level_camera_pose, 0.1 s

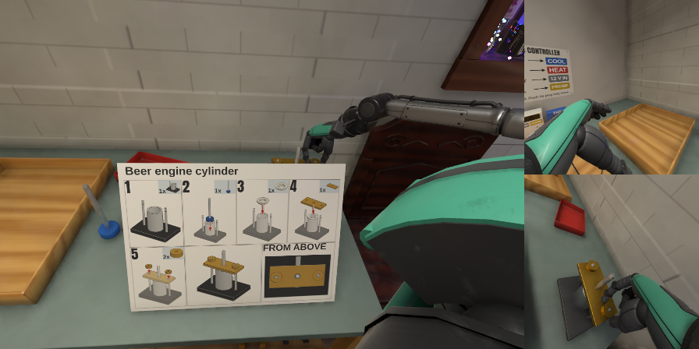R 173 412 544, 1 100 -1, -66 1 76, 4, tips -1 33 124, 31 60 125, 7 44 71, -10 41 63, -22 40 57. L -479 351 85, -9 67 73, 87 41 -27, 96, tips 15 12 123, 21 -106 124, 4 -106 125, -13 -107 122, -28 -104 102. Base. Head -41 37. Camera 555, 4 65 75, 100 -6 0
R543603386501600499434501576004t500500500i500500500m500500500r500500500l500500500 L380588271491567573587541473096t500500500i500500500m500500500r500500500l500500500 B500500500 E500500

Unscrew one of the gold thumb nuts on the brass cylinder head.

R543603386501600499434501575012t505494500i496508500m500500499l501500499
